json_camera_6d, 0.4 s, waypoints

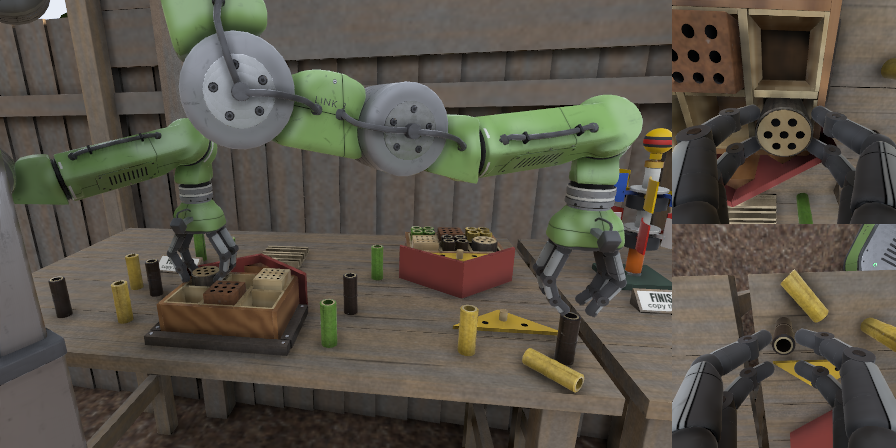R 360 117 622, 2 96 29, -99 -3 16, 22, tips 18 -19 147, 18 19 146, -18 19 146, -18 -19 146. L -258 97 815, 2 96 29, -99 -3 16, 49, tips 19 34 146, 18 -31 146, -18 -31 146, -18 31 146. Base. Camera 404, -2 -96 -29
{"right": {"position": [0.360, 0.117, 0.622], "rotation": [-0.163, 0.286, -0.944, -0.986, -0.027, 0.163], "gripper": 0.022, "thumb": [0.018, -0.019, 0.147], "index": [0.018, 0.019, 0.146], "middle": [-0.018, 0.019, 0.146], "ring": [-0.018, -0.019, 0.146]}, "left": {"position": [-0.258, 0.097, 0.815], "rotation": [-0.160, 0.294, -0.942, -0.987, -0.025, 0.159], "gripper": 0.049, "thumb": [0.019, 0.034, 0.146], "index": [0.018, -0.031, 0.146], "middle": [-0.018, -0.031, 0.146], "ring": [-0.018, 0.031, 0.146]}, "base": [0.000, 0.000, 0.000]}

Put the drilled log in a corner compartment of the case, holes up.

{"right": {"position": [0.360, 0.117, 0.622], "rotation": [-0.164, 0.286, -0.944, -0.986, -0.027, 0.163], "gripper": 0.022, "thumb": [0.018, -0.019, 0.147], "index": [0.018, 0.019, 0.147], "middle": [-0.018, 0.019, 0.146], "ring": [-0.018, -0.019, 0.146]}, "left": {"position": [-0.258, 0.089, 0.812], "rotation": [-0.159, 0.293, -0.943, -0.987, -0.024, 0.159], "gripper": 0.058, "thumb": [0.019, 0.035, 0.147], "index": [0.018, -0.039, 0.147], "middle": [-0.018, -0.039, 0.147], "ring": [-0.018, 0.039, 0.147]}, "base": [0.000, 0.000, 0.000]}
